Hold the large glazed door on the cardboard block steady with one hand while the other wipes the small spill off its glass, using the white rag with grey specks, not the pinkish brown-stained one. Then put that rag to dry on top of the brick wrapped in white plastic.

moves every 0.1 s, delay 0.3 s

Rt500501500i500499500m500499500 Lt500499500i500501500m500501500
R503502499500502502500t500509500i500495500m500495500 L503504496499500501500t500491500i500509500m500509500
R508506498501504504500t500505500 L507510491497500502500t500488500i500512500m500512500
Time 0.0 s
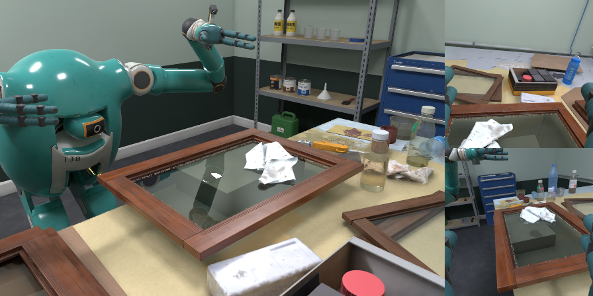C522 R407551436586507551550502414126t500425646i512574647m488574647e305599421 L503525510547507412413489452126t500575645i512426647m488426647e492573613

R513510497502507507500t500504500i500496500m500496500 L513517484496499504500t500489500i500511500m500511500
R518514496503510510500t500503500i500496500m500496500 L517523478496498506500t500493500i500501500m500501500
R521516496503512511500t500503500i500496500m500496500 L520528475496497508500t500496502i500504501m500504501
R522517495503513512500 L521532474498497510500t500502500i500504500m500504500
R522517495503513513500t500501500 L519535476501496512500t500500499i500504499m500504499
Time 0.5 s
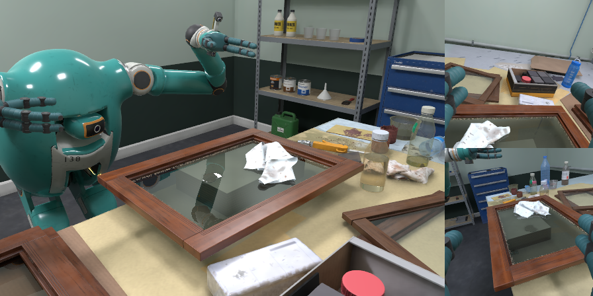C522 R412555434590515542541509409118t500432646i512567647m488567647e302593419 L508532504548505412414481452107t500562646i512438647m488438647e492576612

R522516495503513513500t500511503i500491502m500491502 L517535479504494513500t500499498i500503499m500503499
R522516496503513513500t500502501i500498501m500498501 L514532482507494513500t500498500i500500499m500500499
R522516496503513513500t500511501i500491501m500491501e513451489 L512528486509494513500t500488501i500510501m500510501
R521516495503513513500t500499499i500500499m500500499e523473487 L509525489510494513500t500498500i500500501m500500501
R521516494503513512500t500506500i500495500m500495500e532494485 L507523491510494513500i500499500m500499500
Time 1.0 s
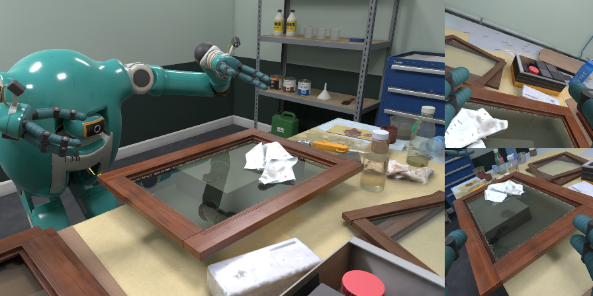C522 R425565431591535521514522403103t500440648i512560648m488560648e300567413 L518550491553520418425465443102t500561645i512442646m488442646e496575604

R521516495503513513500t500492498i500507498m500507498 L506521493511494512500
R521514496503513513500i500506499m500506499 L505519495511495511500
R522514496503513513500 L504518496512495511500
R521515495503513513500 L502517497512494511500
R521514495503513513500 L502516497512493510500
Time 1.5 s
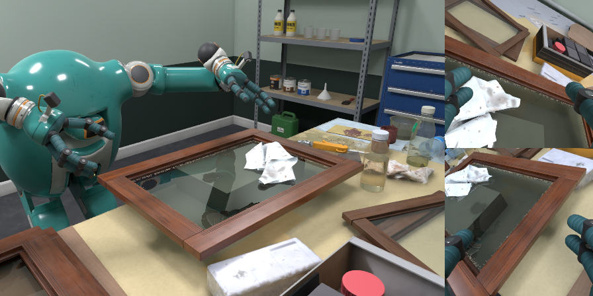C522 R437574428583555502484527405106t500438646i512561647m488561647e319564405 L522563487555547431442462428099t500559646i512443647m488443647e502568594

R521514496503513512500 L501516498512494510500
R521514496502513512500 L501515499512494510500
R520514496502513513500 L501514500512493510500
R520514495503513513500 L501514500512493509500
R520514495503513513500 L500514500513493509500e502494475
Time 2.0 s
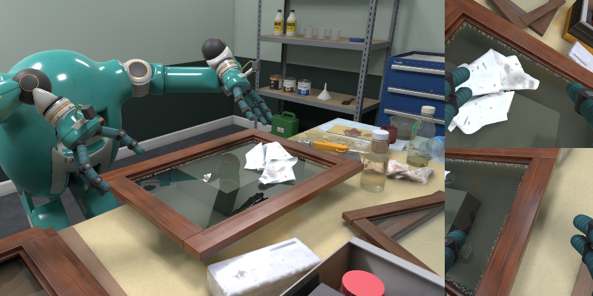C522 R449583425564575486452525416111t500435646i512564647m488564647e346566403 L524574486549573453460472413100t500559645i512442647m488442647e505566580

R519513496503512512500 L499512500512493508500e502489481
R518511496502511510500 L500510500510494507500e501486485
R514510497502509508500 L500509501508495506500e501490490
R510505498501507506500 L500504500505496504500e500491492
R504505499 L500504501504498502500e500496496
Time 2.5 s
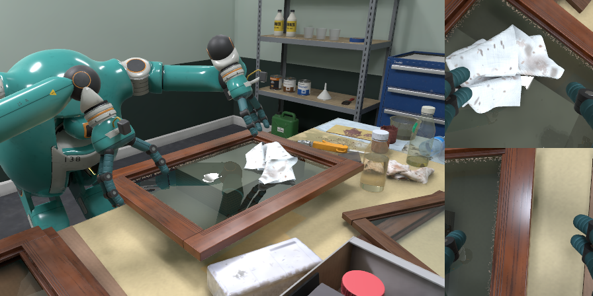C522 R458590422543588479431517429111t500435646i512564647m488564647e368564407 L523581487542587475474486405100t500559645i512442647m488442647e507562568

R502499499500501501500 L500500500501499501500
R500502500
hold
Rt500501500 L500500500t500499500i500501500m500501500
R502505498t500507500i500496500m500496500 L503506499t500495500i500505500m500505500e500499502
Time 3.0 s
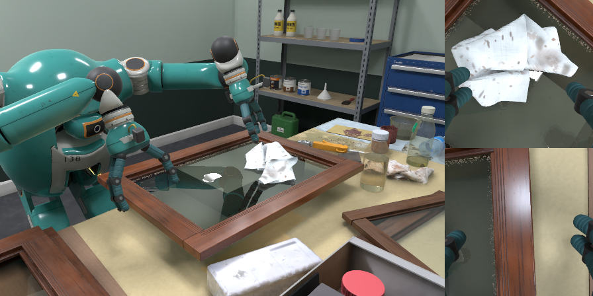C522 R461592422536591478426513434111t500435646i512564647m488564647e374563409 L523582487539590482478490403100t500559645i512442647m488442647e507560566

R507512496 L509514497e500497504
R510518495t500504500i500496500m500496500 L515522495i500505500m500505500e500501503
R511520495t500502500i500496500m500496500 L518527494t500498500i500505500m500505500
R509518495i500496500m500496500 L516528494t500498500i500505500m500505500
R506515497500500499500i500496500m500496500 L512523495t500498500i500505500m500505500
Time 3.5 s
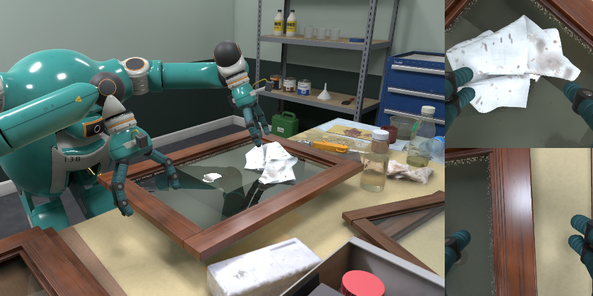C522 R463597420536591478426513434102t500441646i512560647m488560647e375566409 L527588486539590482478490403091t500554645i512447647m488447647e507559567

R503513499t500502500i500496500m500496500 L507518497t500497500i500505500m500505500
R502512500t500503500i500496500m500496500 L503515499t500496500i500505500m500505500
R501508500t500503500i500496500m500496500 L501511499t500496500i500505500m500505500
R500504499t500503500i500496500m500496500 Lt500496500i500505500m500505500
Rt500503500i500495500m500495500 L500501500t500496500i500505500m500505500
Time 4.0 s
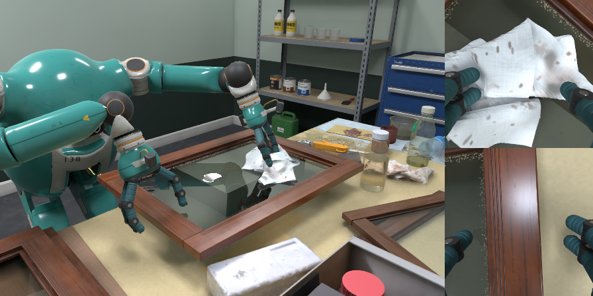C522 R466605419537590478426514434094t500443646i512555647m488555647e375570410 L533600484539590482478490403081t500551645i512454646m488453646e506565567

Rt500503500i500495500m500495500 L500501500t500496500i500505500m500505500
Rt500504500i500495500m500495500 Li500505500m500505500
Rt500504500i500495500m500495500 Lt500496500i500505500m500505500
Rt500504500i500495500m500495500 Lt500495500i500505500m500505500
R500500500t500504500i500495500m500495500 Lt500495500i500505500m500505500
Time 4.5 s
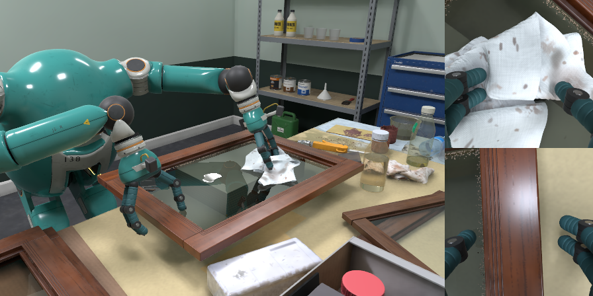C522 R466606419537590478426514434084t500447646i512548647m488548647e375571410 L533601484539590482478490403069t500546645i512460646m488459646e506565567

Rt500505500i500495500m500495500 Lt500495500i500505500m500505500
Rt500505500i500495500m500495500 Lt500495500i500505500m500505500
Rt500505500i500495500m500495500 Lt500495500i500505500m500505500
Rt500505500i500495500m500495500 Lt500495500i500505500m500504500
Rt500505500i500495500m500495500 Lt500495500i500505500m500504500
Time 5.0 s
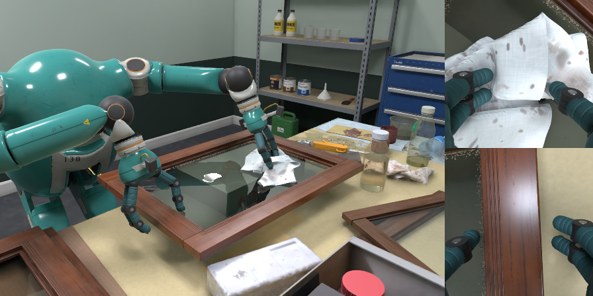C522 R466606419537590478426514434071t500452645i512541647m488541647e375571410 L533601484539590482478490403055t500538645i512468647m488466646e506565567

Rt500505500i500495500m500495500 Lt500495500i500505500m500504500
Rt500505500i500495500m500495500 Lt500495500i500505500m500504500
Rt500501500i500495500m500495500 Lt500495500i500505500m500504500
Rt500499500i500495500m500495500 Lt500495500i500505500m500504500
Rt500499500i500495500m500495500 Lt500495500i500505500m500504500
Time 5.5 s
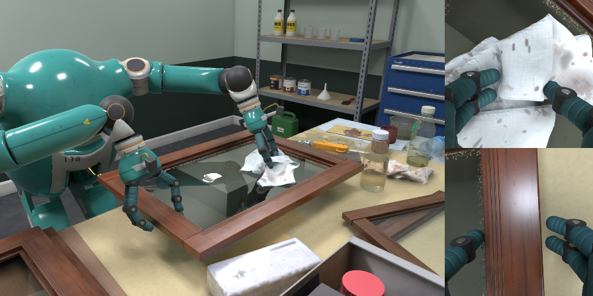C522 R467606419537590478426514434062t500455645i512534647m488534647e375571410 L533601484539590482478490403043t500532645i512474647m488470646e506565567

Rt500501500i500495500m500495500 Lt500495500i500505500m500504500
Rt500501500i500495500m500495500 Lt500495500i500505500m500504500
Rt500501500i500498500m500499500 Lt500495500i500505500m500504500
Rt500512499i500492498m500492498 Lt500495500i500505500m500504500
Rt500523497i500485495m500484495 Lt500495500i500505500m500504500
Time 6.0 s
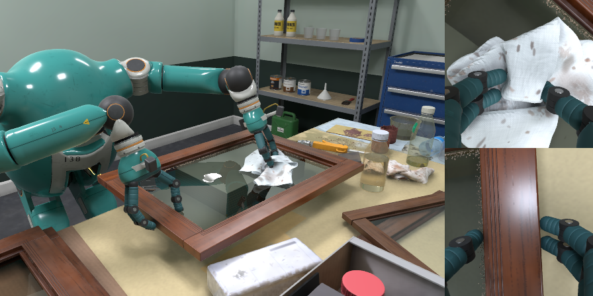C522 R466606419537590478426514434058t500454645i512529647m488529647e375571410 L533601484539590482478490403030t500525645i512481647m488475646e506565567

Rt500531494i500479493m500479493 Lt500495500i500505500m500504500
Rm500479493 Lt500495500i500505500m500504500
Rt500530494i500478493m500477493 Lt500495500i500505500m500504501
Lt500495500i500505500m500504501
Lt500495500i500505500m500504500
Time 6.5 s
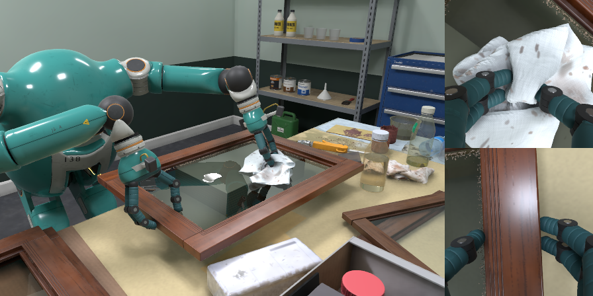C522 R466606419537590478426515434054t500456645i512527646m488528647e375571410 L533601484539590482478490403017t500518646i512488647m488480646e506565567

Lt500495500i500506500m500506500
Lt500495500i500506500m500506500
Lt500495500i500506500m500506500
Lt500494499i500506499m500506499
Lt500493499m500507499
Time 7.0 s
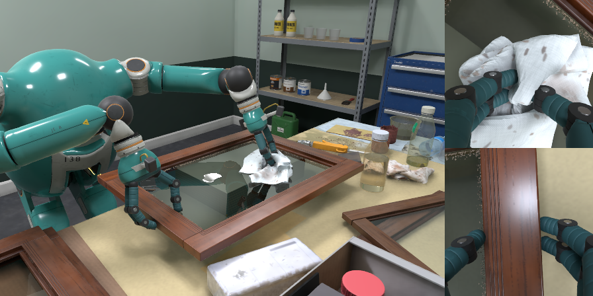C522 R466606419537590478426515434054t500457645i512527646m488528647e375571410 L533601484539590482478490403004t500511646i512494647m488486647e506565567

Lt500498499
Li500504499m500506500
Li500504498m500507499
Lm500507499
L499493499501502500500m500508499
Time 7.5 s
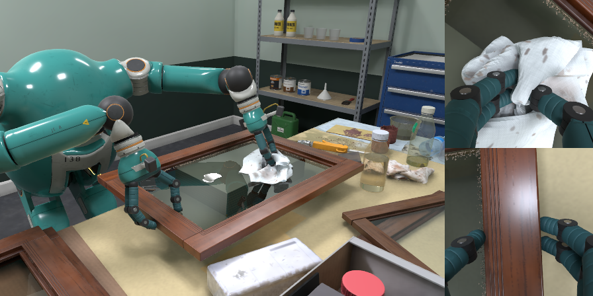C522 R466606419537590478426515434054t500457645i512527646m488528647e375571410 L533601484539590482478490403000t500511647i512496648m488492648e506565567

L497483499501504500500t500487494i500511495m500509495
L491472496501507499500t500477488i500519491m500516491
L484463494502511498500t500470483i500524487m500521487
L472468489503513498500
L459483484504513499500t500472484m500520489
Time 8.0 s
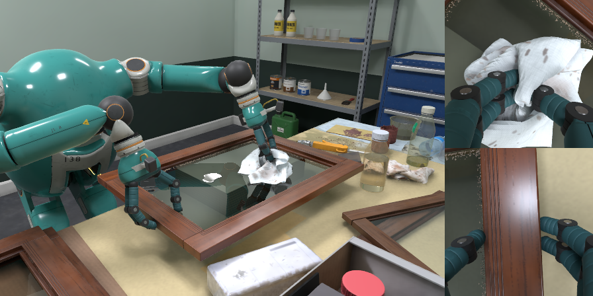C522 R466606419537590478426515434054t500457645i512527646m488528647e375571410 L531594483538590480472491404000t500511646i512497647m488495647e507562566

L452495481504512499500t500473484
L451500480503512499500e498494478
L452501481503512499500e497489478
L456501483503511499500e496486478
L465501486502508499500e496487482
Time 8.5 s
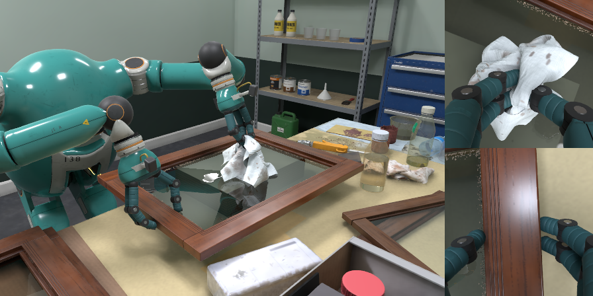C522 R466606419537590478426515434054t500457645i512527646m488528647e375571410 L509585474536590477450498413000t500509646i512497648m488496647e506558556

L475501490501506500500
L486500494
L495501498500502500500
L500500500500501500500
hold
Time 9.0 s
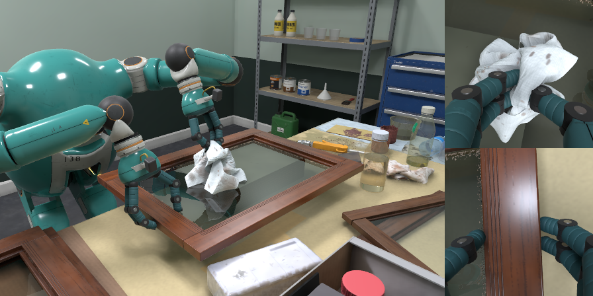C522 R466606419537590478426515434054t500457645i512527646m488528647e375571410 L492586468534591475438502421000t500509646i512497648m488496647e504553546

hold
L500500500
hold
hold
hold
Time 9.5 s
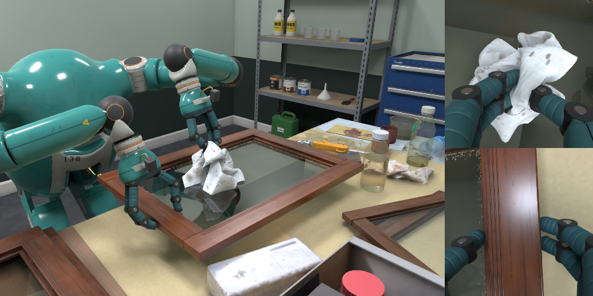C522 R466606419537590478426515434054t500457645i512527646m488528647e375571410 L492586468534591475438502422000t500509646i512497648m488496647e504553546

hold
hold
hold
hold
hold
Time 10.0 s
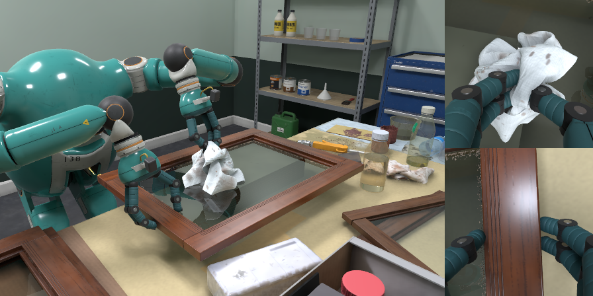C522 R466606419537590478426515434054t500457645i512527646m488528647e375571410 L492586468534591475438502422000t500509646i512497648m488496647e504553546

hold
hold
hold
hold
hold
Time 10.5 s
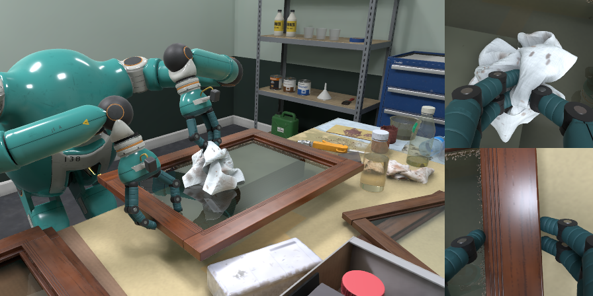C522 R466606419537590478426515434054t500457645i512527646m488528647e375571410 L492586468534591475438502422000t500509646i512497648m488496647e504553546

hold
hold
hold
hold
hold
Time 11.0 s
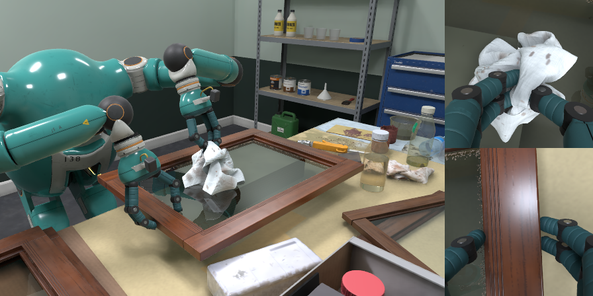C522 R466606419537590478426515434054t500457645i512527646m488528647e375571410 L492586468534591475438502422000t500509646i512497648m488496647e504553546

hold
hold
hold
hold
L500508501
